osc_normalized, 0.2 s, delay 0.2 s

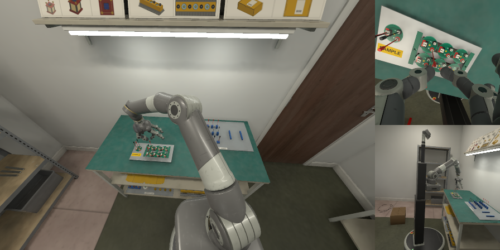R 617 356 179, 2 -11 -99, 14 -98 11, 8, tips 0 -16 175, 30 98 174, 0 15 177, -30 99 174. Base. Head -7 46. Camera 21 147 897, 69 -9 -72, -12 -99 0

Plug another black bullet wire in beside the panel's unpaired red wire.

[0.081, -0.261, 0.007, 0.000, -0.007, 0.210, 0.83, 0.000, -0.008, 0.003, 0.000, 0.047, -0.035, 0.000, 0.000, 0.000, 0.000, 0.051, -0.039, 0.000, 0.000, 0.000, 0.000, 0.000]
